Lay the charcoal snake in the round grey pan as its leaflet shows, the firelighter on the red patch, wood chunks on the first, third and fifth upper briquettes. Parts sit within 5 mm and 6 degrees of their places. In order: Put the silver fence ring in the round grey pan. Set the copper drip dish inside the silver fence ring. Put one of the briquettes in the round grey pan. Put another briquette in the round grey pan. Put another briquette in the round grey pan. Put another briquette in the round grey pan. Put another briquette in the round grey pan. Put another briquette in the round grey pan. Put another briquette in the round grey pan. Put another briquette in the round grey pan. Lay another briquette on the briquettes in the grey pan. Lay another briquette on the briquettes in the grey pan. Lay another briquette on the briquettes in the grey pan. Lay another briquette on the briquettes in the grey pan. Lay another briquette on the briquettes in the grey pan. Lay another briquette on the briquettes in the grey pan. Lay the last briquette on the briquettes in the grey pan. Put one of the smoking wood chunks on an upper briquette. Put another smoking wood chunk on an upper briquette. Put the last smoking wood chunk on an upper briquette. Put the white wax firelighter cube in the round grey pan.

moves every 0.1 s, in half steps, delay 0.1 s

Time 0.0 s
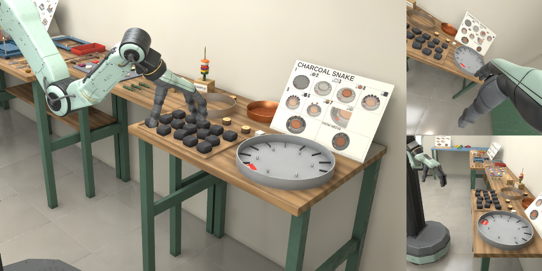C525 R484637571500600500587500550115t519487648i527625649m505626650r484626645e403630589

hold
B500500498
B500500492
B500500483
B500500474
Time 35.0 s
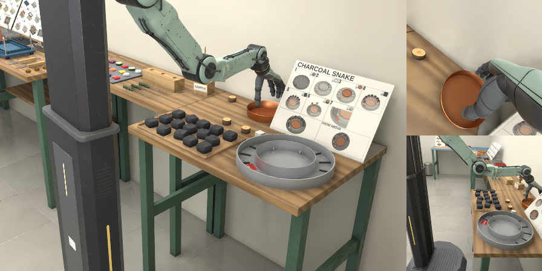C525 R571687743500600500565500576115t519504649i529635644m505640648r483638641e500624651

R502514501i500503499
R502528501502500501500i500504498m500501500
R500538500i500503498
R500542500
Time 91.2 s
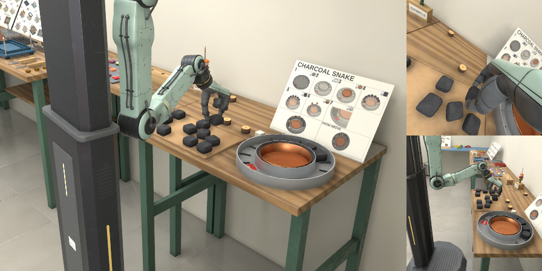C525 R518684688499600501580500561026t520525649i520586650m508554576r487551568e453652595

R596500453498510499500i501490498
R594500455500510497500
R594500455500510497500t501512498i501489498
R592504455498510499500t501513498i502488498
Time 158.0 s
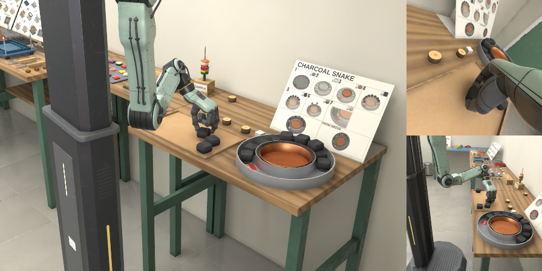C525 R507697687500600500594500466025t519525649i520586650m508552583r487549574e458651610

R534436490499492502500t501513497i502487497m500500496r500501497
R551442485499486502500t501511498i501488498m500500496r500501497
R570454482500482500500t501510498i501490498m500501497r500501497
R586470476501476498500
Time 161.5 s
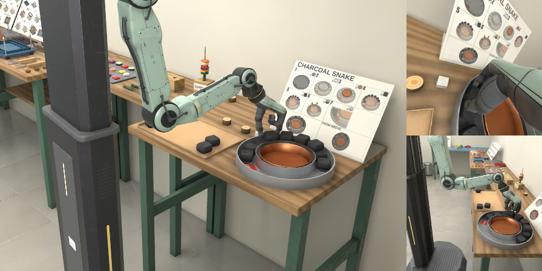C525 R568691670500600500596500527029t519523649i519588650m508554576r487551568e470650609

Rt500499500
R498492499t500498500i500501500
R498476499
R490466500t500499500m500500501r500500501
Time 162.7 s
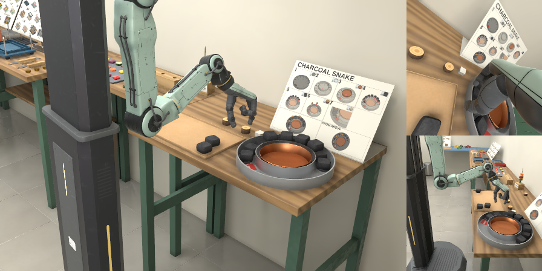C525 R535683672510598481590499543031t519522649i519591650m508553588r487548579e456652599

R395510508482484494500
R409514506485486494500
R428520504488490496500m500500501
R450524504493494500500
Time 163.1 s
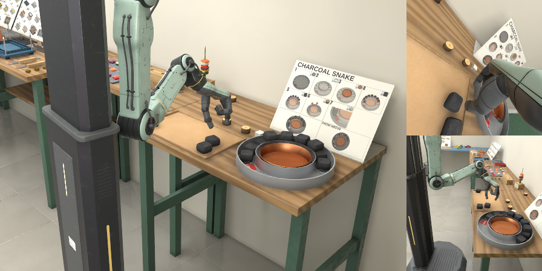C525 R516685672518594471585499552030t519522649i519591650m508552589r487549580e453651591

R473526503
R489520502
hold
R500502500
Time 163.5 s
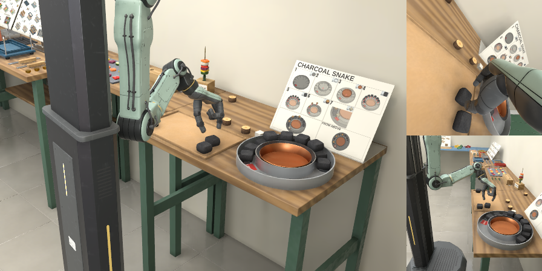C525 R512689673518594470585500553030t519522649i519591650m508552589r487549580e453651590

hold
hold
R500516500501498498500t500497500i500502500
R500532500
R500538497
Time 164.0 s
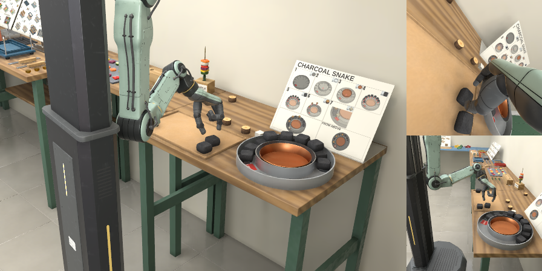C525 R512692673519594471584500554032t519521649i519592650m508552589r487549580e452651589

R498534499
R500526500
R500518500
R500510500
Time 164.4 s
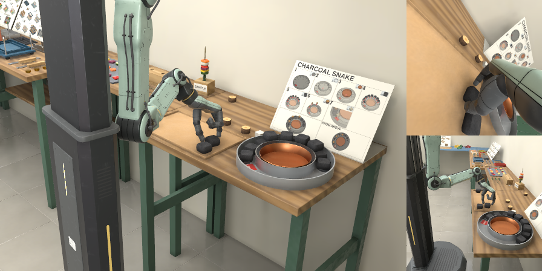C525 R512698673519594471584500554034t519519649i520592650m508552590r487549580e452651588

hold
hold
Rt500503500i500498500
Rt500506500i500495500
Ri500495500
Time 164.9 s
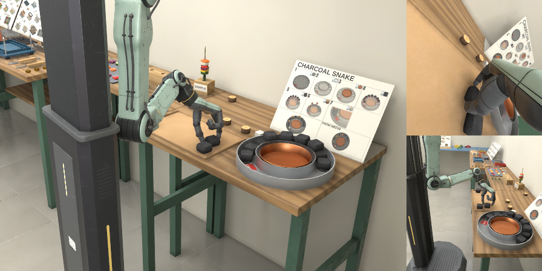C525 R512699673519594471584500554032t519521649i520592650m508552590r487549580e452651587

Rt500505500i500495500
Rt500504499i500495499
Rt501514497i502485497m500500497r500500497
Rt502524494i503476494m500500496r500500496
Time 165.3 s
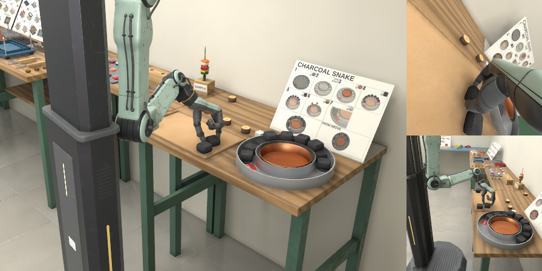C525 R512699673519594471584500554027t520525649i520588650m508552589r487549580e452651587

Rt502526494i504475494
R500496500t502526494i504474494m500500496r500500497
R500482500t502525494i504475494m500500496r500500497
R503466500t502523494i503477494r500500497
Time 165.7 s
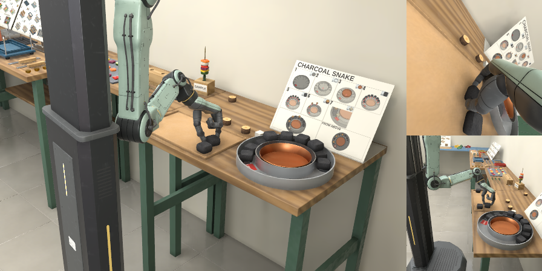C525 R512698672519594471584500554025t520526648i521587650m508553583r487549574e452651587

R514446498t502521495i502479495m500500496r500501497
R525434493500498500500t501519496i501481496r500501497
R543436489500494500500t501518496i501482496m500500496r500501497
R561446485500492500500t501517496i502483496m500500497r500501497
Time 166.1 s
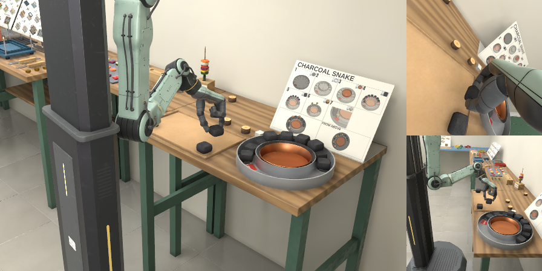C525 R516686672519594472584499555025t520526648i520587650m508553580r487550571e452651589

R578464480500490500500t501516497i502484497m500501497r500501497
R591480477498488499500t501515497i502485497
R595492475498488499500r500501499
R592498475498488499500t501515497
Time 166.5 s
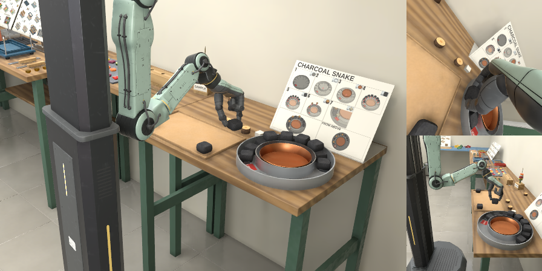C525 R534679667521594473579500562026t520526648i519587650m508554576r487551568e452651594

R580506479500490497500i502486497
R565512482501492498500
R543516489
R521518495
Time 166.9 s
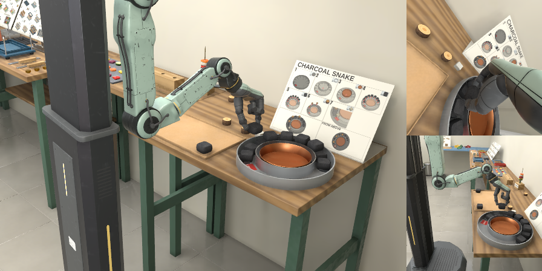C525 R551681662522594475574500567026t520526648i519587650m508554576r487552568e457652600

R508512499500500497500t501516497i502484497
hold
hold
R497514500501502498500
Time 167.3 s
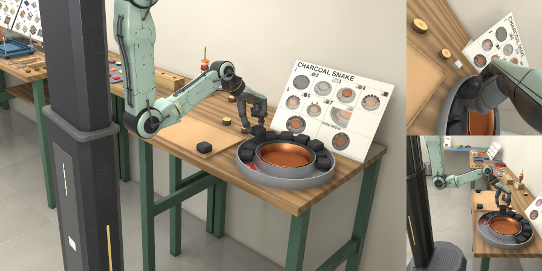C525 R553683662523594475574500567026t520526648i519587650m508554576r487552568e457652600

R497528500500504500500
R500532500
R502530501
R500526500
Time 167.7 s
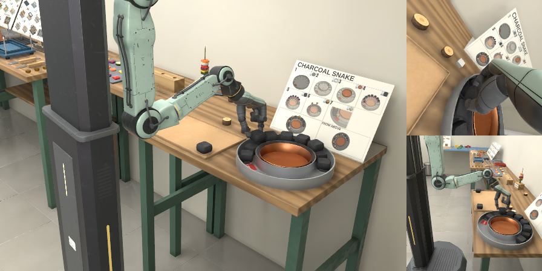C525 R553689662523594474575500566026t520526648i519587650m508554576r487552568e456652599

R498516499
R498508499
hold
hold
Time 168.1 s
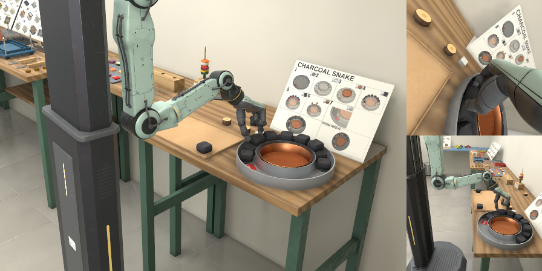C525 R552692662523594474575500566026t520526648i519587650m508554576r487552568e455652598

Rt501512498i502488498
Rt500504500i501496500
Rt500499500i500501500
hold
Rt500499500i500501500
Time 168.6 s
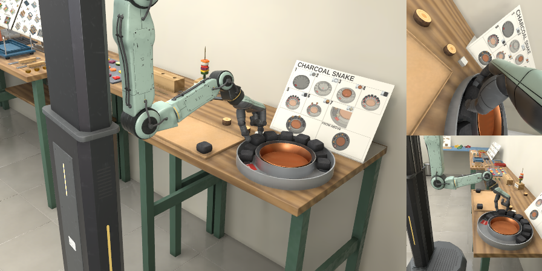C525 R552692662523594474575500566028t519524649i519589650m508554576r487552568e455652598

hold
R500498500t500499500i500501500
R500484500
R497470500
R485468507500502500500t500499500m500499504r500499503
R471470513502502501500m500500507r500497507
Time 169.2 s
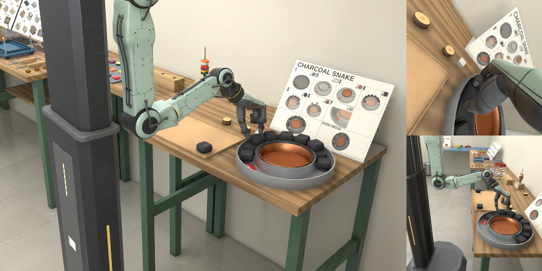C525 R552688662523594474575500566030t519523649i519590650m508554576r487552568e456652598

R449478522503502502500m500500507r500497508
R431486531504502505500m500500507r500498507
R417492539504502505500m500499506r500500505
R411496544506502505500
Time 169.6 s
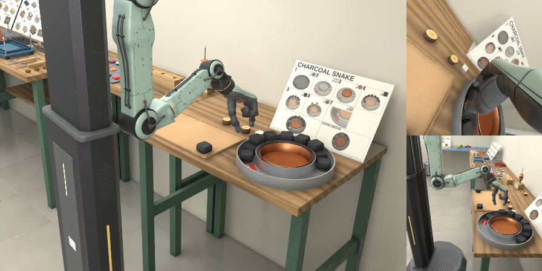C525 R541683667521595476576499565030t519522649i519590650m508553584r487548576e454652596

R406502545507504507500r500500502
R406502545509504509500m500500502
R407500544509504509500r500500501
R407500544509504509500
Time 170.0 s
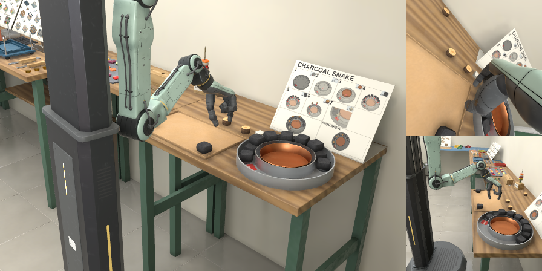C525 R521683677517597481578499563030t519522649i519590650m508552589r487548579e452651592

R406500545509504509500
R406500545510504510500
R408502545510502510500
R407502546509502509500
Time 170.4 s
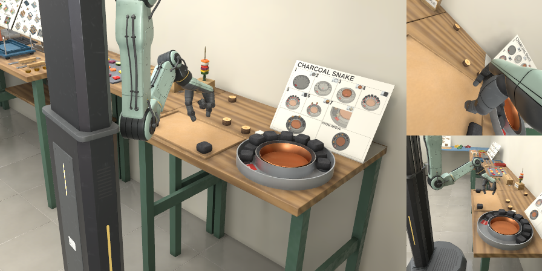C525 R500683687512598487580498560030t519522649i519590650m508552590r487548580e454651592

R406500545509504509500
R406500545507504510500
R406502545509504509500
R406502545509504509500
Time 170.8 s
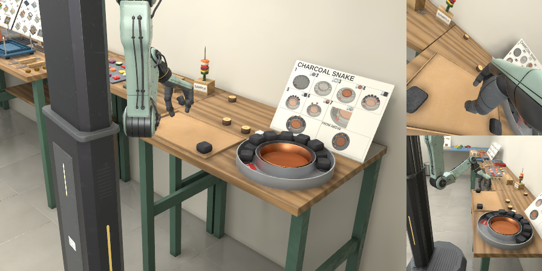C525 R479683697507600493582499558030t519522649i519590650m508552590r487548580e455652598

R408504545507502507500
R415508542505502506500
R428516534505502506500
R446522527
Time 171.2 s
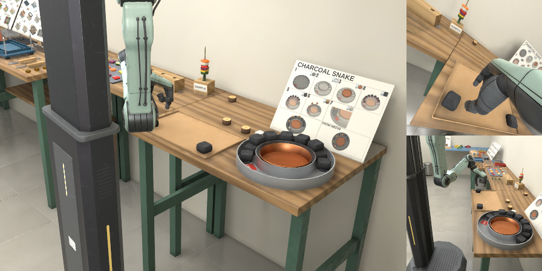C525 R458684707503600498583499555030t519522649i519590650m508552590r487548580e453651607

R468522517
R484520508
hold
R500504500
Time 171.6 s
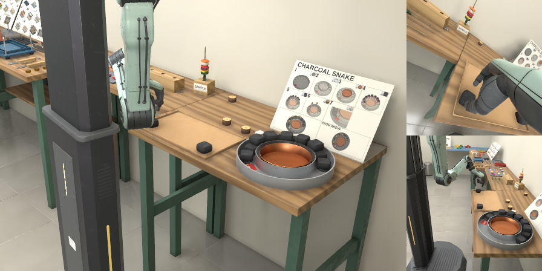C525 R450689711501600500583499555030t519522649i519590650m508552590r487548580e451651610

hold
hold
R502516501502500501500t500498500i500501500
R500532503i500502500
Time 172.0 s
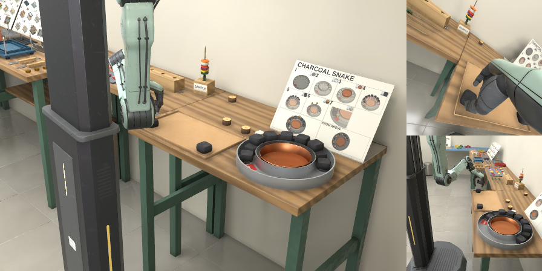C525 R450689711501600500583499555030t519522649i519590650m508552590r487548580e451651610

R502536501500502503500t500498500
R500532500
R500524500
R500516500
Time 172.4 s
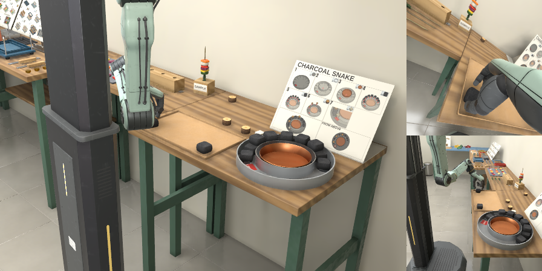C525 R450697711499600500584501554033t519520649i520592650m508552590r487548580e452651609

R500508500
hold
hold
Rt500503500i500498500
Rt500506500i500495500
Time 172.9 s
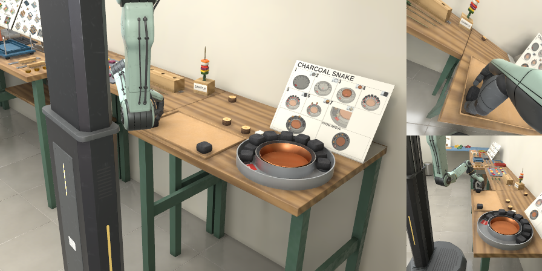C525 R450699711499600500584500554033t519520649i520592650m508552590r487548580e452651609

Ri500495500
Rt500505500i500495500
Rt500504499i500495499m500500499
Rt501515497i502485497m500500497r500500497
R500496500t502525494i503475494m500500496r500500496
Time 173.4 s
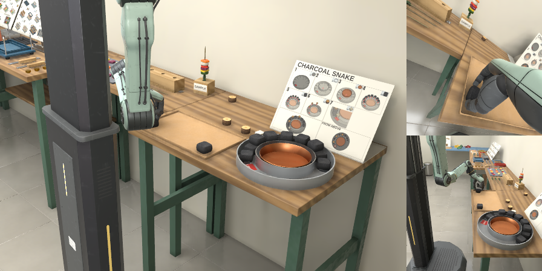C525 R450699711499600500584500554026t519525649i520588650m508552589r487548580e452651609

R502482501t502525494m500500496
R506464499t502525494i504475494m500500496r500500497
R515446496500498500500t502524494i504477494m500500496r500500497
R529436494500496500500t501522495i503479495m500500496r500500497
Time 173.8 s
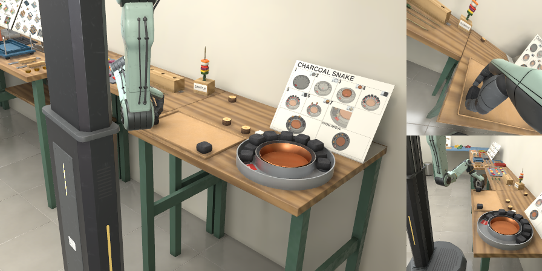C525 R450695711499600501584500554025t520526648i519587650m508552584r487549575e452651609

R547440490500496500500t501521496i502480496m500500496r500501497
R563450484498494499500t501520496i502481496m500500496r500501497
R580464479498490499500t502519496i503482496m500500496r500501497
R590478474501488498500t502516497i503483497m500501497r500501497
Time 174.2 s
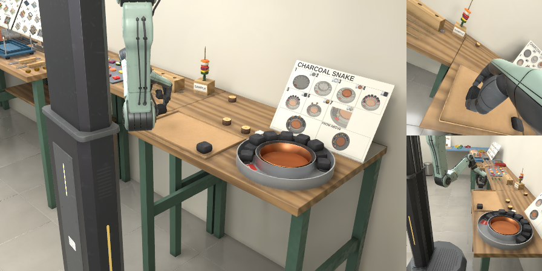C525 R460682709499600501582500558025t519526649i519587650m508552579r487549571e454651607

R595490468501486498500t502515497i502485497
R594498462500484497500t501514497i501486497m500502499r500501498
R592500458501484498500t501513497i501487497r500502498
R588502457501484498500
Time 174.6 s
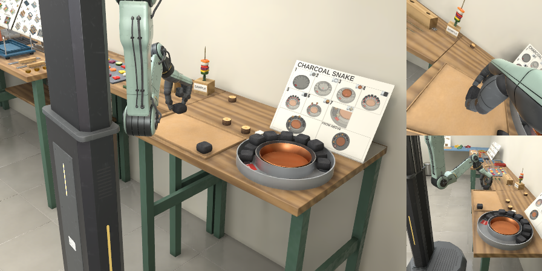C525 R483679701499600500574500568026t520526649i519587650m508554576r487551568e455652596

R582502458501484498500i502487498
R577500455500484497500t501517497i502484497
R574500452500484497500t501519496i502482496
R571500450501486498500t501519496i503481496
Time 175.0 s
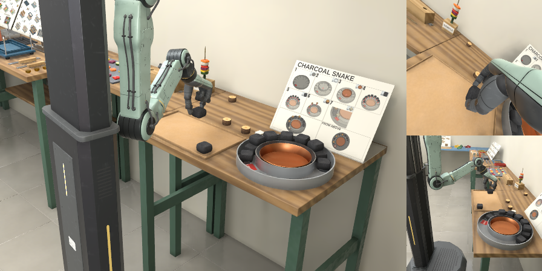C525 R500679692499600501565500576026t520526648i519587650m508554576r487552567e452651592

R569500449500486500500i503482496
R569500446498484499500t501518496
R567502442500484497500
R565502441500486497500
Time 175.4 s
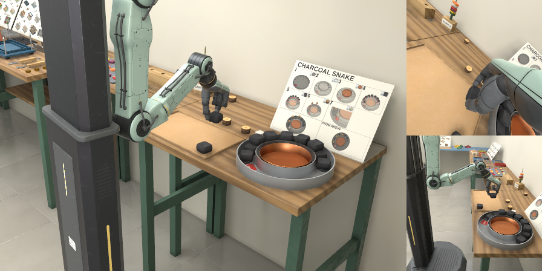C525 R515679681499600501555500583026t519526648i520587650m508554576r487552567e450651592

R563500437498486499500
R561500433498486499500
R562502429498488499500
R562502424497488500500
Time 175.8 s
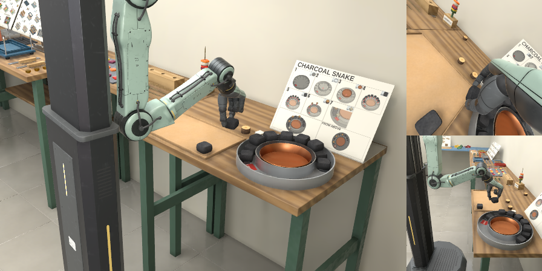C525 R529679667500600502545499589026t519526648i520587650m508554576r487552567e451651595

R554506428497490500500
R542512439498492499500
R528516458
R515518476497498500500
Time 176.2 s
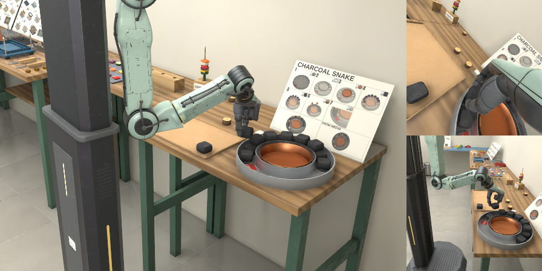C525 R542681650500600502538498593026t519526648i520587650m508554576r487552567e456652598

R505514489
hold
R500500500498500499500
hold
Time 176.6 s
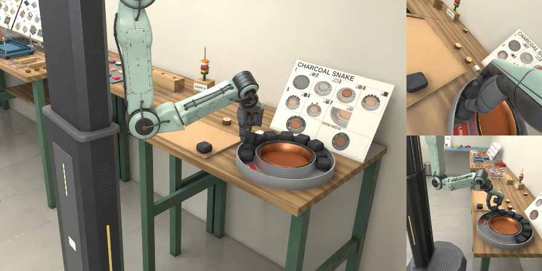C525 R543684648499600501537499593026t519526648i520587650m508554576r487552567e457652598

R500500500
R500510500
R500522500498502499500
R500528500
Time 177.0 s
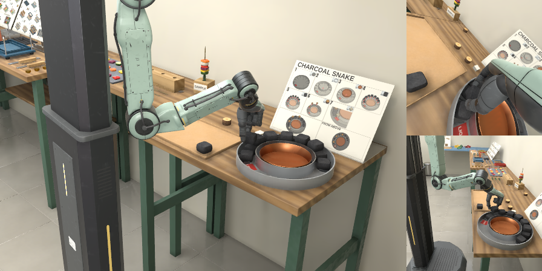C525 R543685648500600500537500593026t519526648i520587650m508554576r487552567e457652598

R500526500
R497522500
R500516500
R500510500
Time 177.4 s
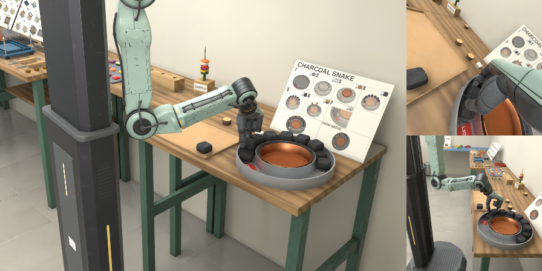C525 R543690648500600500538500593026t519526648i520587650m508554576r487552567e455652598

hold
hold
Rt502517497i502484497
Rt501508499i501493499
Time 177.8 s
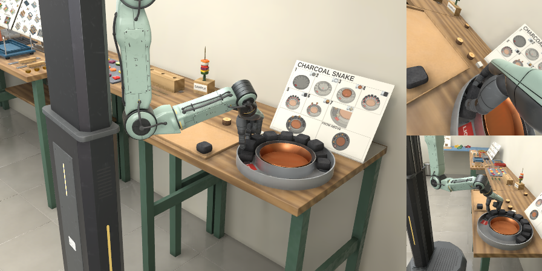C525 R543692648500600500538500593026t519526648i520587650m508554576r487552567e455652598

Rt500499500i500501500
hold
Rt500499500
Ri500501500
Rt500499500
R500488500
R498474499
R492468501500496500500t500499500m500499503r500499502
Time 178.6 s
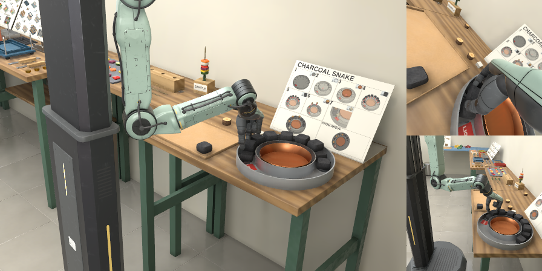C525 R543690648500600500538500593030t519523649i520590650m508554576r487552567e455652598

R484472505500490497500m500498508r500498506
R473480507500480497500m500498509r500499507
R467486508500474497500m500499508r500499506
R464490509498470496500m500500506r500499506
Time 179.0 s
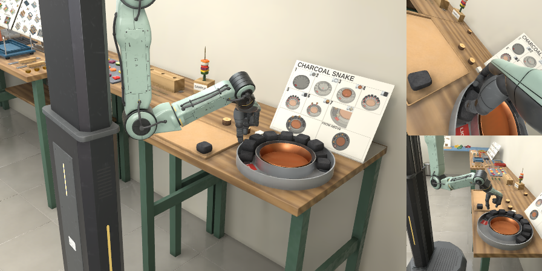C525 R539684649502600500528500596029t519522649i520590650m508552584r487551573e454652598

R461494509498466496500r500498505
R463496510500464497500r500498504
R466498510501464496500r500499502
R467500508501464496500m500500501
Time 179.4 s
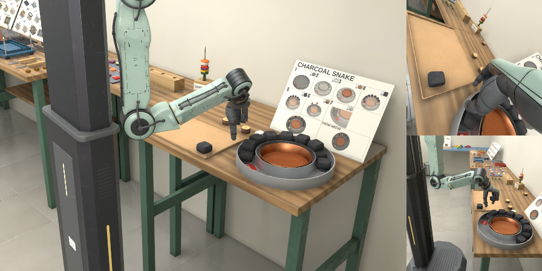C525 R532683651506600500505500600030t519522649i520590650m508552589r487549579e453652597

R464500509501464496500
R466500510501464496500
R467502508501464496500
R465502507501464496500
